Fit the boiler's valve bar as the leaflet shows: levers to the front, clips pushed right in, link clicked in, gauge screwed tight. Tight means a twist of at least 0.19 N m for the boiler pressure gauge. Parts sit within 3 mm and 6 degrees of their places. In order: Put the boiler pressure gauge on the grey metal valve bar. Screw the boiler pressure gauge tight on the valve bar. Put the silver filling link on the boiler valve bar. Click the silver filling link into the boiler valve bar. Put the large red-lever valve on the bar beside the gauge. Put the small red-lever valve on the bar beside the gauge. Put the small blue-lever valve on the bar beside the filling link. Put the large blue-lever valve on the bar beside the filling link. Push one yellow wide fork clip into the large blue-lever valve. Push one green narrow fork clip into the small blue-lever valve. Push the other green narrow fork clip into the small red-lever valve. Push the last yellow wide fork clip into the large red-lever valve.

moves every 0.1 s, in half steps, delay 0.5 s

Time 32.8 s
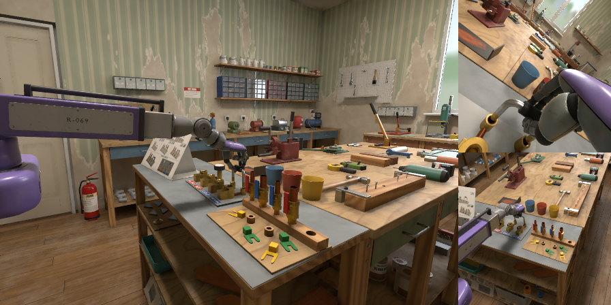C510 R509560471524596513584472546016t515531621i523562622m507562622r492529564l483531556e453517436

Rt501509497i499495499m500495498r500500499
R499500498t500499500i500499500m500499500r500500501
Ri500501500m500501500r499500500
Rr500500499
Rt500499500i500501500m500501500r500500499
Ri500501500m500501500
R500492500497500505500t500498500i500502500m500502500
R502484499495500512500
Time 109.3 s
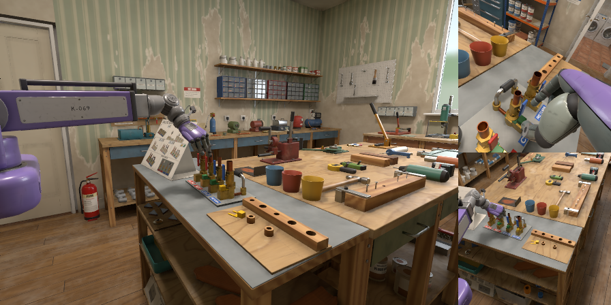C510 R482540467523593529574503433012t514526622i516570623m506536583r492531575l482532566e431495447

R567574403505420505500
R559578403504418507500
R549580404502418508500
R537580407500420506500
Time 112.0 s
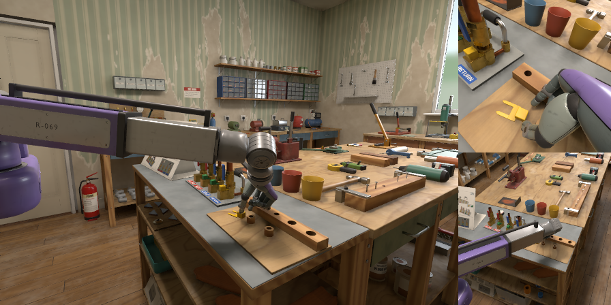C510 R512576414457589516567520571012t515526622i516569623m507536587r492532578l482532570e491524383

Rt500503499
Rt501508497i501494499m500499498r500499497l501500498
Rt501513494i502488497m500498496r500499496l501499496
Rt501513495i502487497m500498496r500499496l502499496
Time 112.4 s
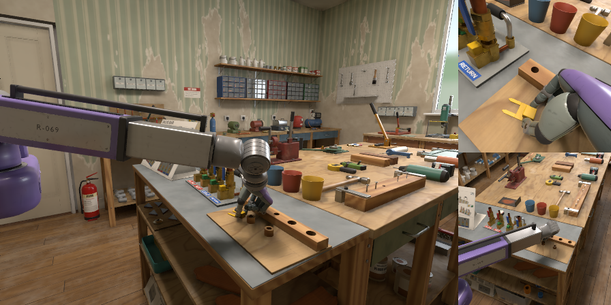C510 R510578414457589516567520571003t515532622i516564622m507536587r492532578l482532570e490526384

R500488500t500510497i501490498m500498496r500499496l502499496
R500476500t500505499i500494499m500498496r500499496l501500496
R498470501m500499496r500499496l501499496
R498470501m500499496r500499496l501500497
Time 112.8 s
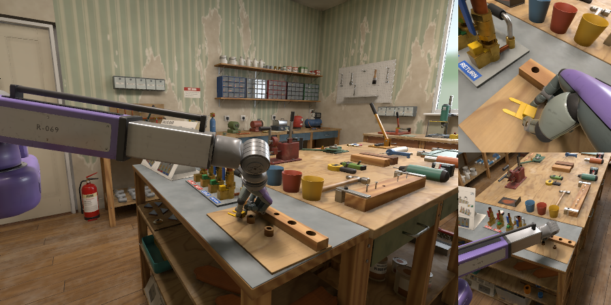C510 R510578415457589516567519571000t516534622i516564622m507536585r492531577l482532569e490526384

R500480500t501507498m500499496r500499496l500500498
Rm500500497r500499496
hold
Rm500501498r500500497
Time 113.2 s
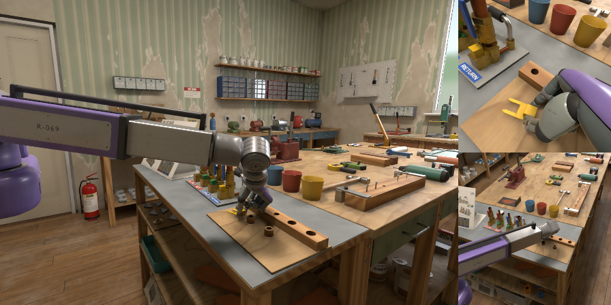C510 R510574415457589516567520571000t515534622i516563622m507533579r492530572l483531563e490522384

R498498499
hold
hold
hold
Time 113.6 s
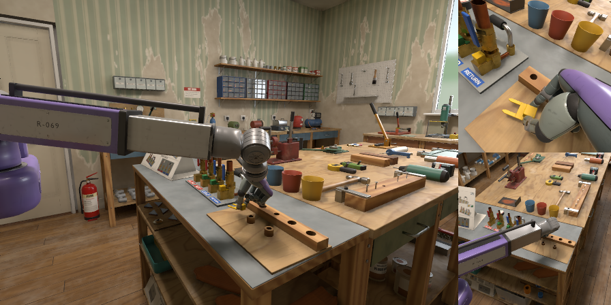C510 R510572415457589516567520571000t515534622i516563622m507533575r492529568l483531560e490520384

hold
R496482507501506502500
R494462516501512502500
R488430534501520502500
R484404548501526502500
R478388558499534502500i501493499r500500498
R473386561499538502500t501509497i501492498m500500499r500500497l501500499
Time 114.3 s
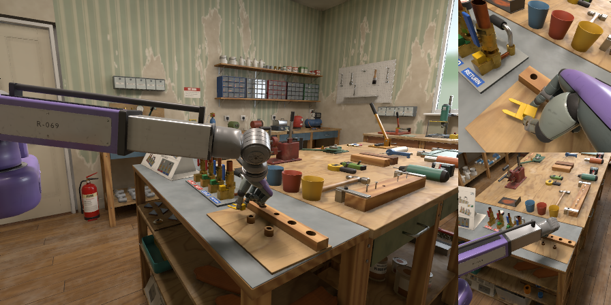C510 R510572415457589516568520571000t515534622i516563622m507533574r492529568l483531560e489519384

R466388565497540505500t501510497i501490498m500499497
R458398569497544505500t502512496i502488497r500500497l501500498
R441432580495554503500t501513496i502487497r499500497
R421468592490564503500t501514495i502485496m500500498
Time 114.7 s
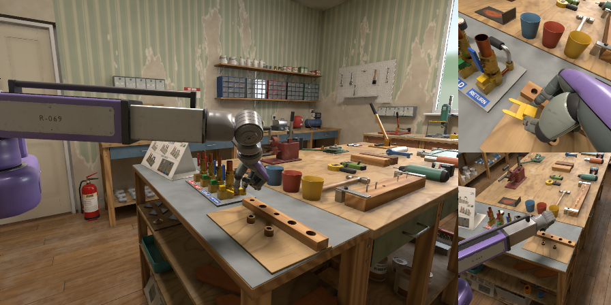C510 R507556423459588523578521559000t515534622i516563622m507533574r492529568l483531560e481504392

R407494600488570501500
R403508601487570499500r500500498
R402516599487570497500t502514495
R403522601486570495500
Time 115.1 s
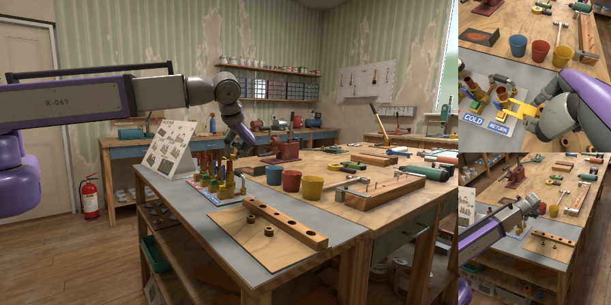C510 R500534437465588532592524532000t515535622i516563622m507532572r492529565l483530558e465487407

R407530600487568491500
R412542598489566490500
R427564590495560489500
R439584583497556490500
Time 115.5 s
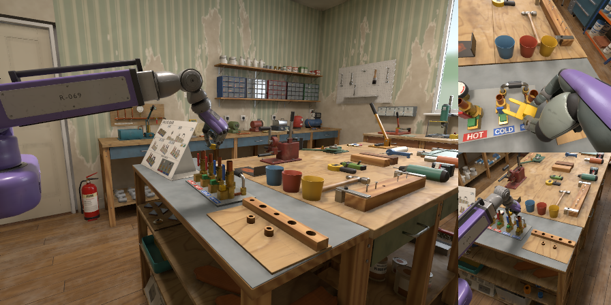C510 R479534461486592537594524476000t515535622i516563622m507533570r492529564l483530557e437487432

R452598575502550491500
R462598568505544495500
R474580548507532496500
R483554529509522495500
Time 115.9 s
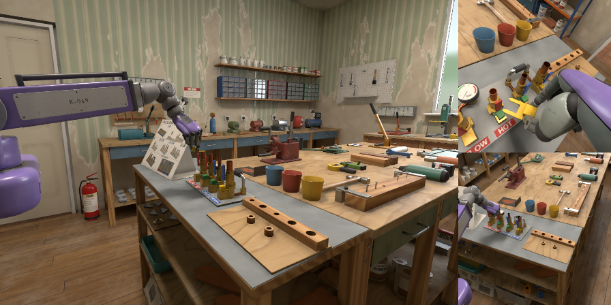C510 R463541478507594532577516438000t515535622i516563622m507533570r492529564l483530557e418495461

R490526511
hold
Rt501509497i502490498
Rt500505499i501494499
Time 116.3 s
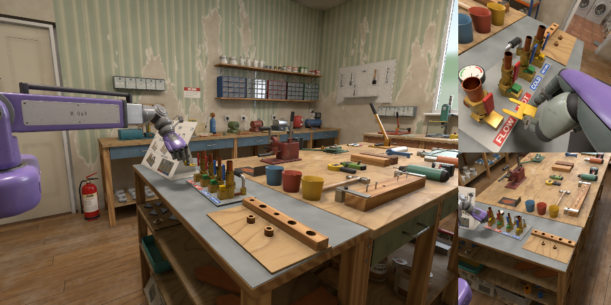C510 R453561494524593528552512415000t515535622i516563622m507533570r492529564l483530557e411512481

Rm500500502r499501499l500501502
Rm500500503r499501500
Rt501507498l501500503
R503498497
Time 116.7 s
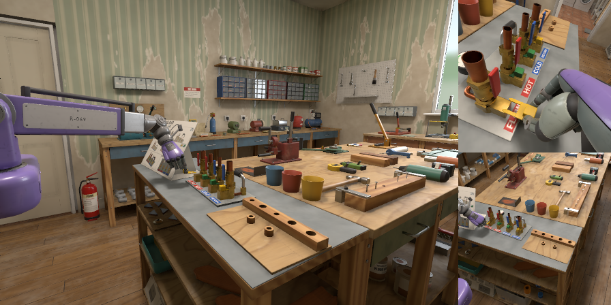C510 R452566497528591529546514412000t515535622i516563622m507533570r492529564l483530557e410515483

hold
hold
hold
R506506498504500499500
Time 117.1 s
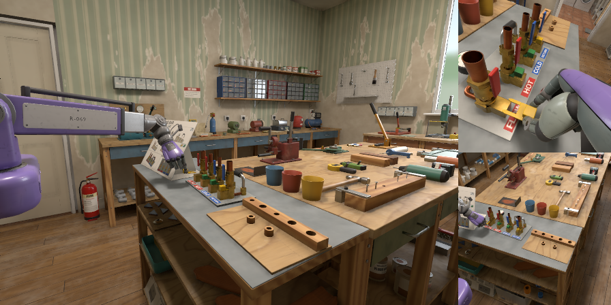C510 R452566497527592529546514413000t515533623i516563622m507532573r492529565l482531558e410515482

R512512499506500498500
R517514502
R522510506503500497500
R523504508
R523500508
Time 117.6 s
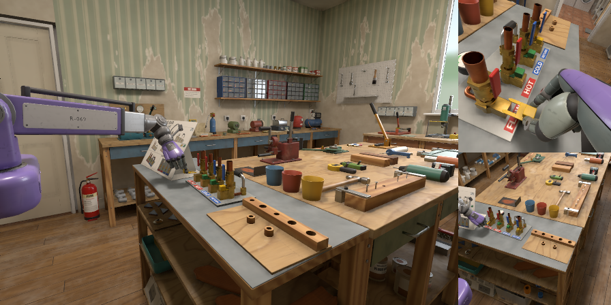C510 R452566497527591530546515413000t515533623i516563622m507532573r492529566l483531559e411516482

R523500510503500497500
R526500512506502492500
R526500512507502488500
R523500510507502488500
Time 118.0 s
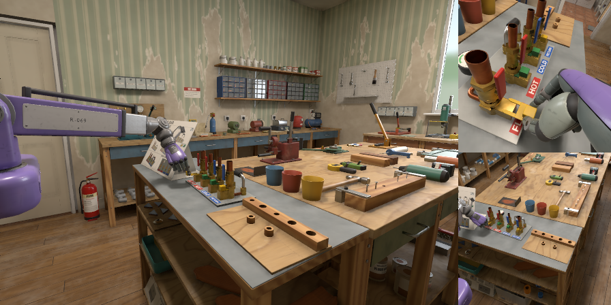C510 R456569498529590532547516413000t515533623i516563622m507532573r492529566l483531559e414518483

R516500506506502490500
R511500503504502493500
hold
Rt502509497m500500501r500500499
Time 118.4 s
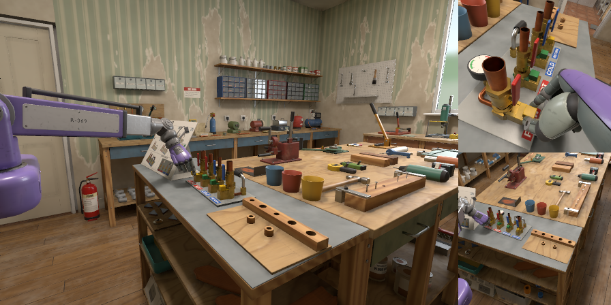C510 R461569501532588534547517413000t515533623i516563622m507532573r492529566l483531559e417519485

Rt503510497i501493499m500500499r500500498l501500501
Rt503511496i501491498l501500500
Rt503513496i501490498m500500498r500500497l501500499
R502498499t502506498i501495499m500500499r500500499
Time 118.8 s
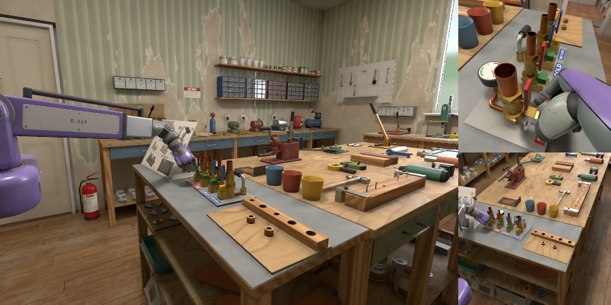C510 R465570503538585537547517413000t514534622i516563622m507532573r492529566l483531559e417521485

R502496499t500499500i501500500m500500501r500500501l500500501
Ri500501500
Rt500499500
Rt500499500i499501500
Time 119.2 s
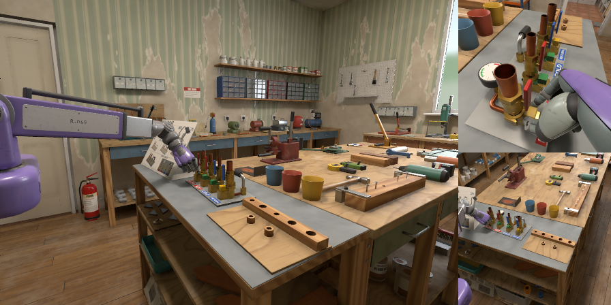C510 R465570503538585537547517413000t514534622i516563622m507533572r492529565l483530558e417521485

hold
R499492496t501495500i500505501m500500501
R497480495t501493500i500506501m500501507r500500504l500501506
R480470487i500504500m500502506r500500506l500501505
